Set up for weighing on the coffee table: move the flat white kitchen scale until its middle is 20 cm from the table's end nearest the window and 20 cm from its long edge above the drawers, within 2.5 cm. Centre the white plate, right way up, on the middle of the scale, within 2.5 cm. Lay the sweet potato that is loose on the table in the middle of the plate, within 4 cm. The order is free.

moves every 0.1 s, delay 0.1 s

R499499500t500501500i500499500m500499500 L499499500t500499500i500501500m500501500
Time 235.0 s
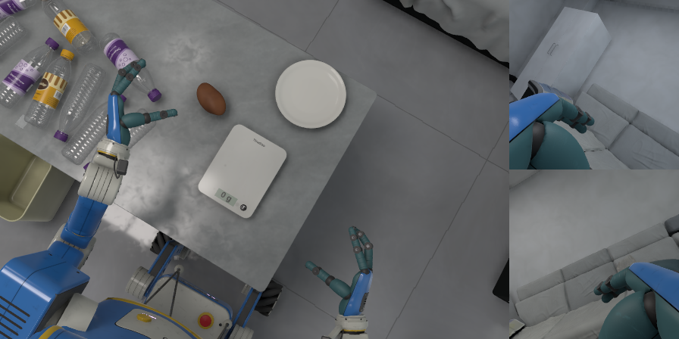C581 R543763253445525580573468560096t515488623i521606624m504606625e544776119 L451744333580515558555521419096t515512623i521394624m504394625e389810252

R499501501500500498500t500512501i500488501m500488500 L502500501501501501500t500489501i500512501m500512500
R498504504499499495500t500511501i500487501 L507502504504503504500i500513501
R497507508498499491500t500514501i500487501m500488500 L514504507507506508500t500485501i500513501m500512500
R496510512498498488500t500513500i500488500m500488500 L518506509509509511500t500487500i500512500m500512500
R495513514498498486500t500513500i500489500m500488500 L520507510510510512500t500487500i500511500m500512500
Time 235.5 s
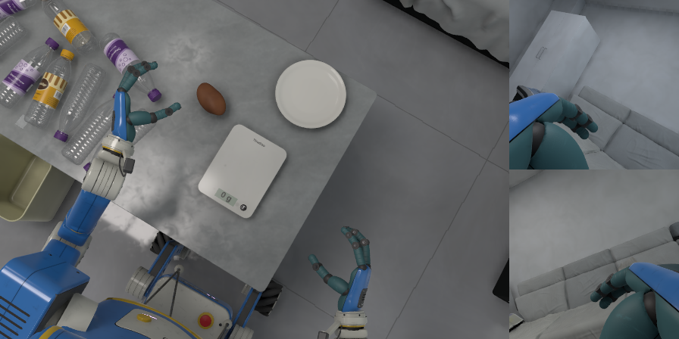C581 R542766255447530579570463561076t515501624i521591626m504593625e545777121 L455746335582518554548530417075t515498624i521409626m504407625e387810254

R495514516497497485500t500512500i500490500m500488500 L520507509511510512500t500489500i500510500m500512500
R494515517497497485500t500504500i500499500m500499500 L520508508511511513500t500495500i500501500m500501500
R493516518497496484500t501512499i500494499m500497499 L519508508511511513500t500487499i500506499m500503499
R491516518497496484500t500502500i500497500m500498500 L519509508511511513500t500498500i500503500m500502500
R491514518497496484500t501511499i500490499m500493499 L521511507511510513500t501489499i500510499m500507499e480479522
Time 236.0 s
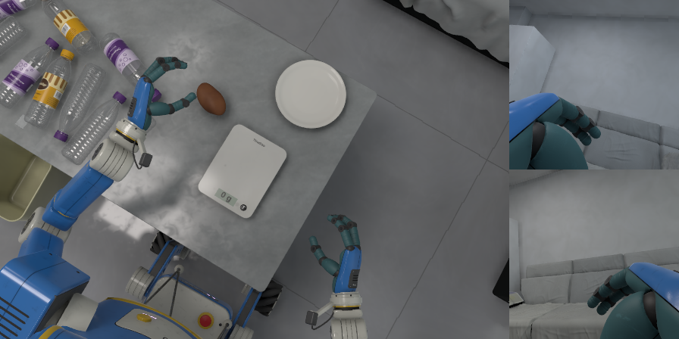C581 R539775264452547574554450567049t516517624i521579625m504582625e551779129 L466751339586528543523553419048t515482624i521421625m504418625e376803262

R491512517497496485500t499497500i500500501m500497500 L522513505511510513500t500504500i500500501m500503500
R490512516498495485500i500502500 L521515503511511513500i500498500
R489512516498494485500i500504500 L519515501511511513500i500496500
R488511517498494485500 L515515498511511513500
R488509516498494485500t500499500 L513515496511511513500
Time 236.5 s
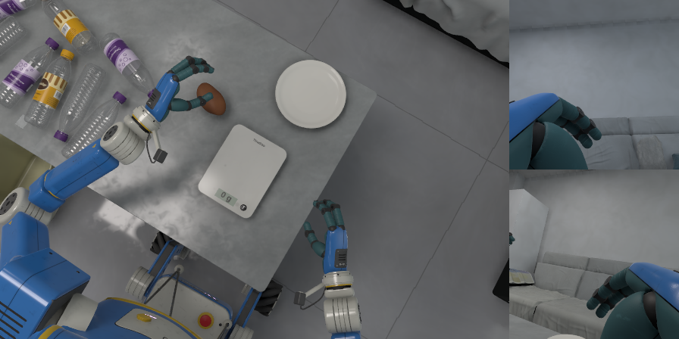C581 R535783272461562568534441573047t515516624i521578625m504578625e556781139 L476759341585540534495570429048t515484624i521422625m504422625e367793272

R488509516498494485500 L511517495511510514500
R488508515499494485500 L510517494511510513500
R487508515499494485500 L508517492511511513500
R486508515499493486500 L506518490510511513500
R486507515499493486500 L505518489510511514500
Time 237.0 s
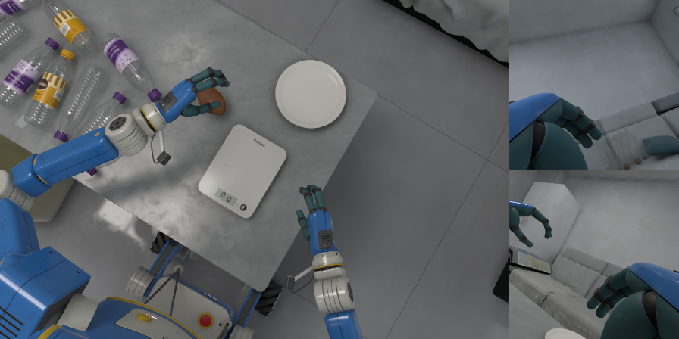C581 R530788279471571564512437576048t515516624i521578625m504578625e562780151 L481768338580552528469578445048t515485624i521422625m504422625e360780280

R487507514499493485500 L503520488511510514500
R487506514499493485500 L501521486511510513500
R485505514500493486500 L498522484511511513500
R484505514500493486500 L496521483511511513500
R484505513500492486500 L495519483511511513500
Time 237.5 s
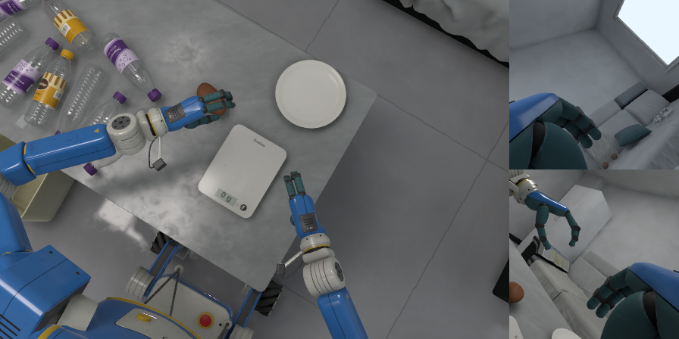C581 R522793288483578560484438577048t515516624i521578625m504578625e566778163 L482780331570567526440574470048t515485624i521422625m504422625e356766286

R486504513500492486500 L495517483511511513500
R487503512500492486500 L495516485511511514500
R487503510500492486500 L494516485511510514500
R487502509500492486500 L493516484510510513500
R488502509500493487500 L492517483510510513500
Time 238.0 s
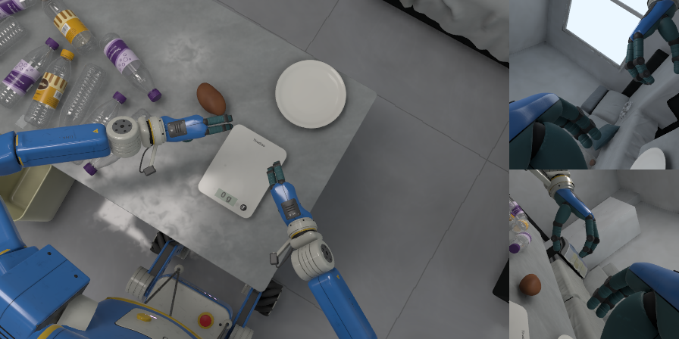C581 R516795294495581558459445573048t515516624i521578625m504578625e569775175 L479790324558576528421561496048t515485624i521422625m504422625e354751291

R490501508500494490500 L493514486508509511500
R493501506500496493500 L494510489506507509500
R496500503500498496500 L496505493504504505500
R498499500501499498500
R499498499
